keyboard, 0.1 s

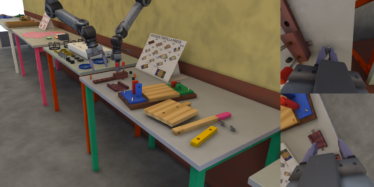R -243 431 1465, 27 96 -12, -93 22 -30, 70. L -169 549 1811, 0 100 0, -19 -1 98, 17. Base. Camera 1407, 0 38 92, 100 0 0

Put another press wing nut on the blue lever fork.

L> r23 s1 x17
